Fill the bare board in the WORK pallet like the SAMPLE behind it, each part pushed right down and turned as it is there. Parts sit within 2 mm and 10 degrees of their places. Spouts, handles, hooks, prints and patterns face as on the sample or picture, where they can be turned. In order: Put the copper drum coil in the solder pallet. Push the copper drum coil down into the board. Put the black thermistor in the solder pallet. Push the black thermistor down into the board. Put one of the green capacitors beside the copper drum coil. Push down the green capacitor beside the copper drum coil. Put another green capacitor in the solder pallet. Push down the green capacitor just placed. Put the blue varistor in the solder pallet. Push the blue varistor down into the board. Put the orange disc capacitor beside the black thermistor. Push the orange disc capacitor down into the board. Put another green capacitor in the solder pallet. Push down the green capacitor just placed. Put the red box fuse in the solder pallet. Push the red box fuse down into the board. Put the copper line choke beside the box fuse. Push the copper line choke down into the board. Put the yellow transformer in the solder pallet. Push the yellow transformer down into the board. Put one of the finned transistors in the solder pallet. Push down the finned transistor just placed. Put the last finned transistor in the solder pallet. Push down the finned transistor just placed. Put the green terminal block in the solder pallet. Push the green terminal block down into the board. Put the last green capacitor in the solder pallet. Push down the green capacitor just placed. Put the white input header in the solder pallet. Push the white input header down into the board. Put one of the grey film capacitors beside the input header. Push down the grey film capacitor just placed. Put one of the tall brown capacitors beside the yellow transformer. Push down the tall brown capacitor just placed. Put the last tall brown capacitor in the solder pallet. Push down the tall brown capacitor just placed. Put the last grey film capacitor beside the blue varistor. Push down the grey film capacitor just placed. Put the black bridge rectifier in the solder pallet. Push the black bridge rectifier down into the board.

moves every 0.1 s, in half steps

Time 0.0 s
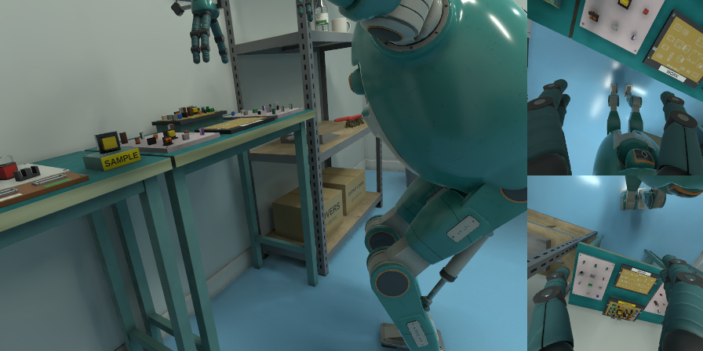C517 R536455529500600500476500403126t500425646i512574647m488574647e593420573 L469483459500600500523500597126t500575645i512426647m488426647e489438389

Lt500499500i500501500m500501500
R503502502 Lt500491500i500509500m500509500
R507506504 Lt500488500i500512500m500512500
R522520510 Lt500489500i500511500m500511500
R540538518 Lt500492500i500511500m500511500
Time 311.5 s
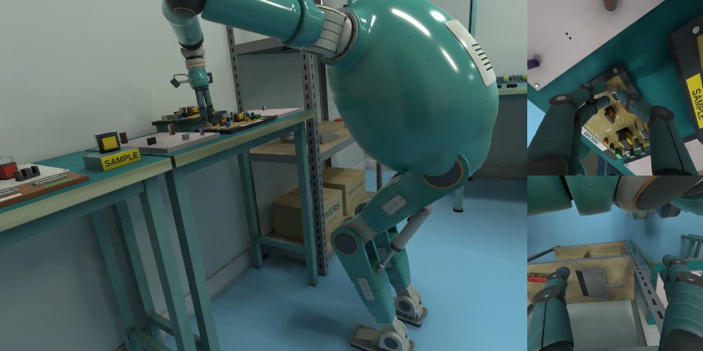C517 R589475588500600501438500422126t500425646i512574647m488574647e644452626 L448523507500600504466497594011t500512645i512482646m488486647e465452433

L499486490496580503500t500504500i500503500
L498496487496588503500t500504500e503498495
L500502488497582501500e503498495
L499504493498556499500t500502500e501498498
L500506496498530499500
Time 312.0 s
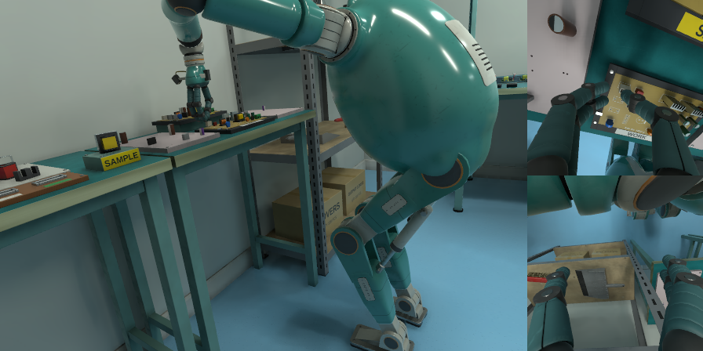C517 R589475588500600501438500422126t500425646i512574647m488574647e644452626 L448521504500600501534499594016t500517645i512484646m488483647e466452432

L500506500500512500500
L500506500500504500500
L500508500
L500512500
L500514500
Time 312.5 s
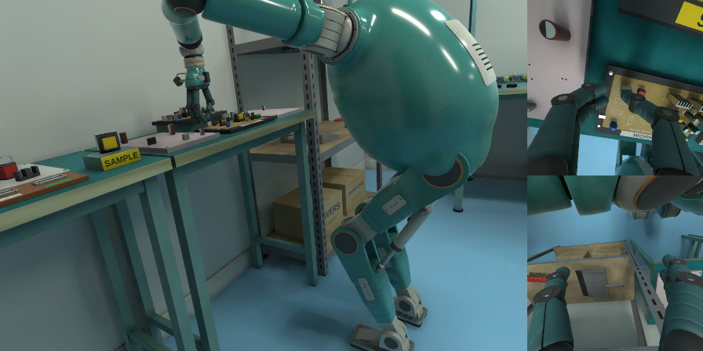C517 R589475588500600501438500422126t500425646i512574647m488574647e644451626 L448523504500600501542499591016t500516645i512484646m488483647e466452432

L499514502
L501514503t500502501
L501514503
Lt500504502
hold
Lt500506503
Lt500507503
Lt500506502i500499500m500501499
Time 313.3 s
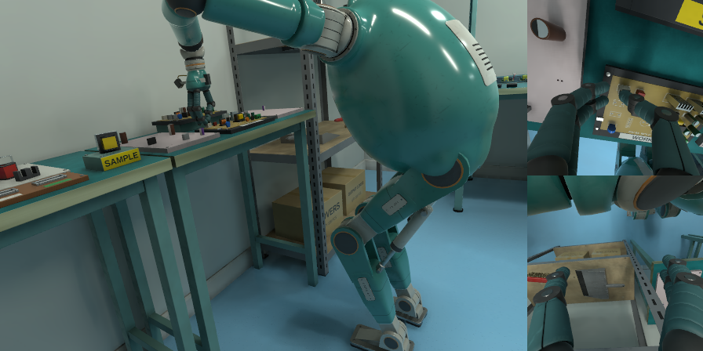C517 R589475588500600501438500422126t500425646i512574647m488574647e644451626 L448524505500600502542498591013t500514644i512484646m488483647e465453433

L499500497497498501500t500501501i500502500m500504499
L497486494497496501500t500497500i500504499m500506498
L496476479499486502500t500492498i500507498m500508498
L492474457500472500500t500492497i500506498m500507498
L487482424500454500500t500504501i500498501m500496501
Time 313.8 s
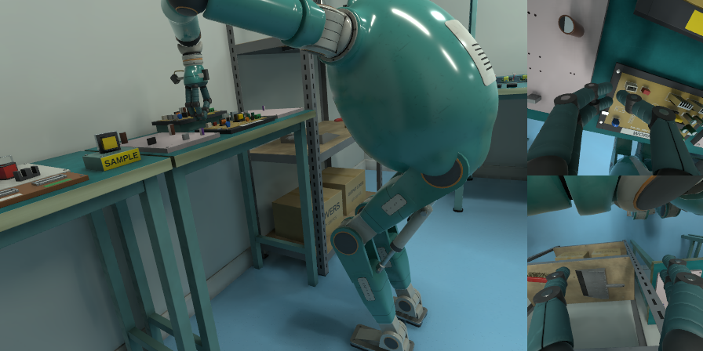C517 R589475588500600500438500422126t500425646i512574647m488574647e644451626 L447520500500600501532499595002t500509643i512489645m488491645e468453428

L482492401500438500500t500507503
L478498387500430500500
L477500384500428500500
L480502395498434499500e553528438
L484506413498444499500e544524454
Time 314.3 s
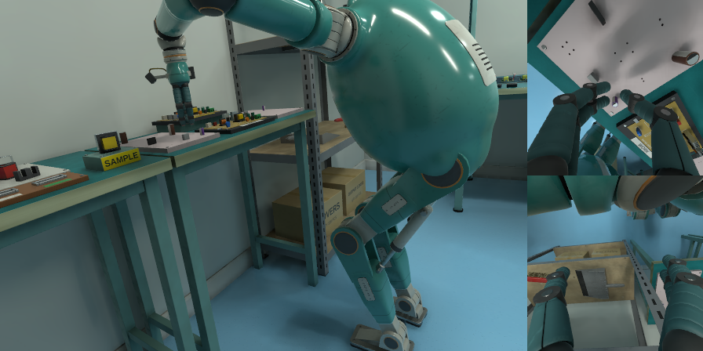C517 R589475588500600500438500422126t500425646i512574647m488574647e644452626 L442519471500600501471499596013t500516646i512486646m488485646e482459408

L489510446499464502500
L496514470499482502500
L499512490500492500500
L499510497
hold
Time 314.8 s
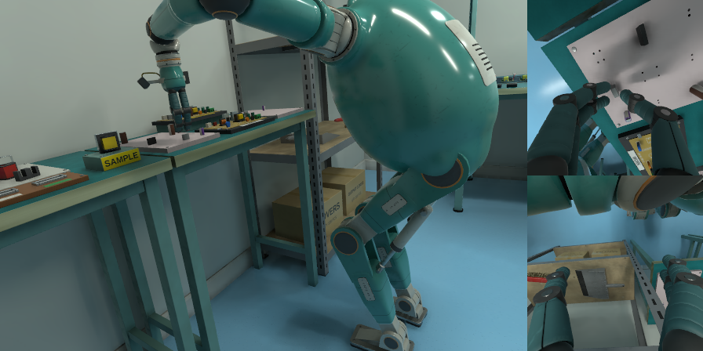C517 R589475588500600501438500422126t500425646i512574647m488574647e644451626 L440522463499600501454499589013t500516646i512486646m488485646e487461404

L499502502
hold
hold
hold
L501506498498502499500
L501512498
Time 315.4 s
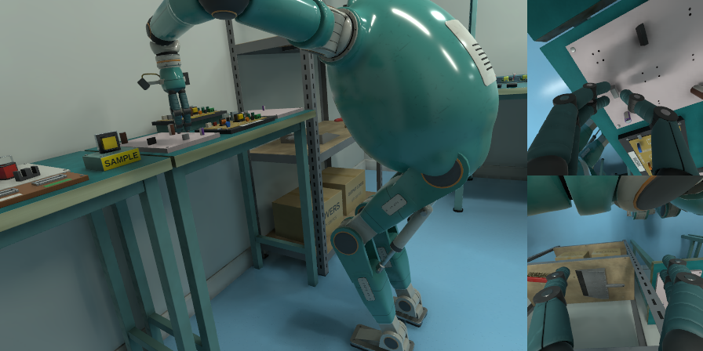C517 R589475588500600501438500422126t500425646i512574647m488574647e644451626 L440523463500600501454499589013t500516646i512486646m488485646e486460404

L500516500500502500500
L500516500
L500514500
L500510500
L500506500
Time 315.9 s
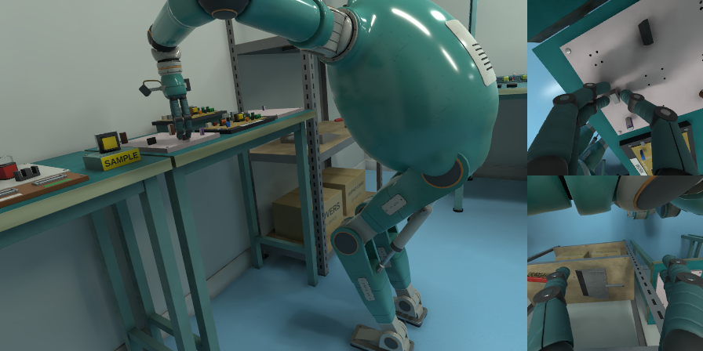C517 R589475588500600501438500422126t500425646i512574647m488574647e644451626 L440527463500600501455499589013t500516646i512486646m488485646e486460404

hold
hold
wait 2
Lt500493500m500508498
hold
Lm500508498
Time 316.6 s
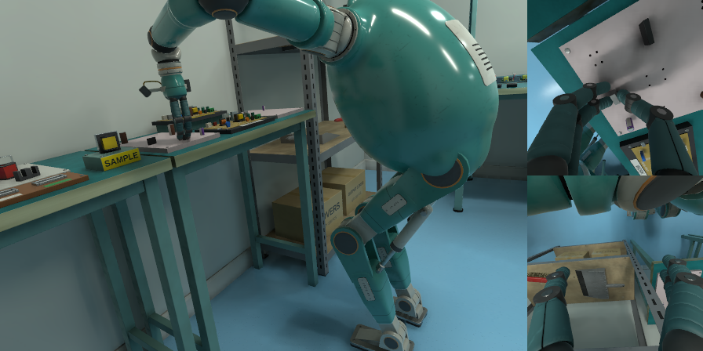C517 R589475588500600501438500422126t500425646i512574647m488574647e644451626 L440527463500600501455499589006t500511646i512486646m488490645e486460404

Lm500508498
Lt500496499m500508497
Lt500495498m500509496
Lt500493497m500510495
Lt500492496
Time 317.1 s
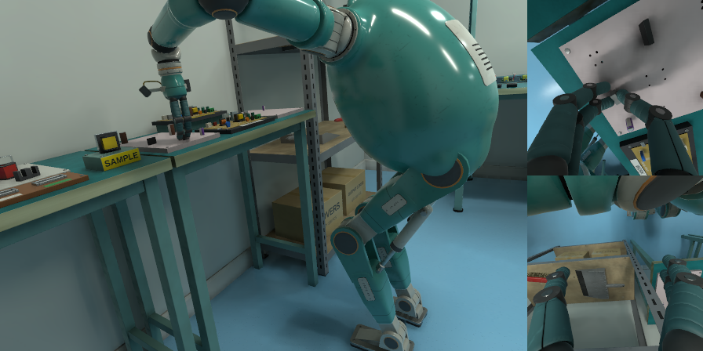C517 R589475588500600501438500422126t500425646i512574647m488574647e644451626 L440527463500600501455499589005t500511646i512486646m488492645e486460404

Lt500491495m500510495
Lt500490494
hold
hold
L500492500
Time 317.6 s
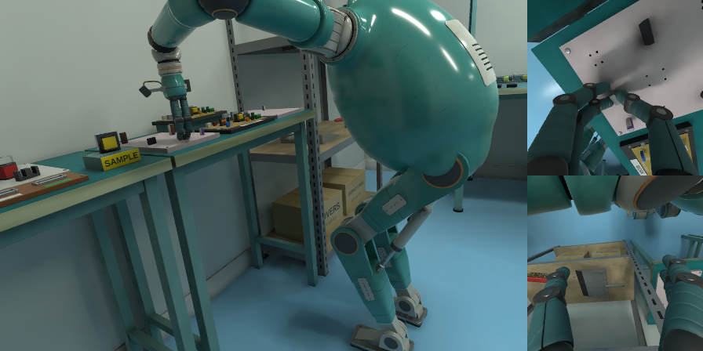C517 R589475588500600501438500422126t500425646i512574647m488574647e644451626 L440527463500600500455499589003t500509644i512486646m488492645e486460404

L499482502
L502472508
L509468521500502500500
L519476552500506500500
L529486585500508500500
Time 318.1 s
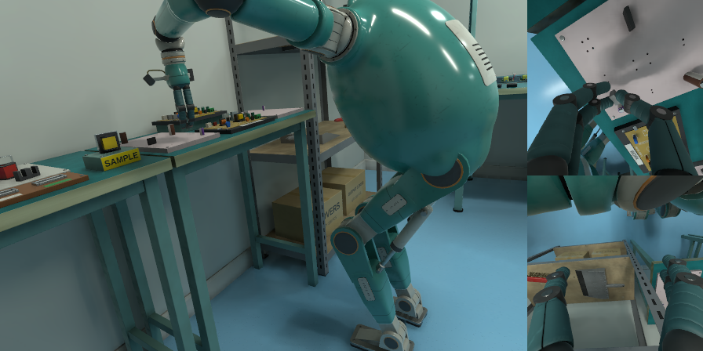C517 R589475588500600501438500422126t500425646i512574647m488574647e644451626 L443520471499600501457499590003t500509644i512486646m488491645e484459406

L538494613500510500500
L543498625500512500500
L542504617500512500500
L536506600501510498500
L524510564e472484555
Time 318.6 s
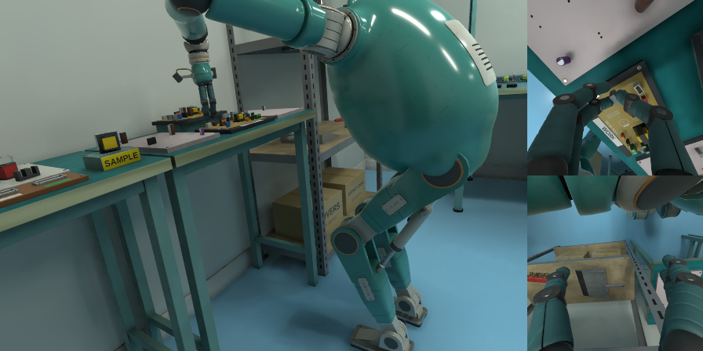C517 R589475588500600501438500422126t500425646i512574647m488574647e644451626 L453521501500600500466500594003t500509644i512486646m488491645e469453426

L513514535
L505512512502502501500
L499510502
L498506499
hold
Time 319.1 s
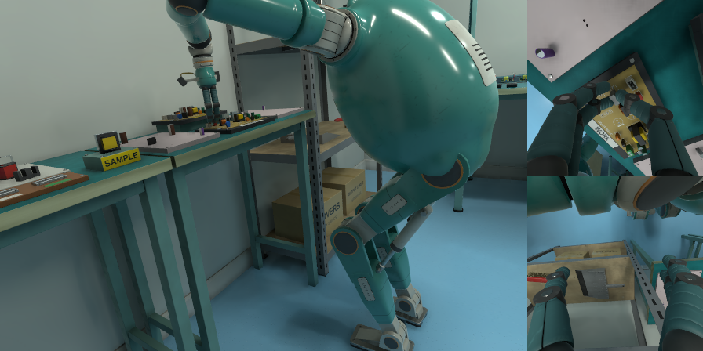C517 R589475588500600501438500422126t500425646i512574647m488574647e644452626 L454523503499600501467499594003t500509644i512486646m488491645e467452430

hold
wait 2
L500504500500498500500
L500508500501496503500
hold
hold
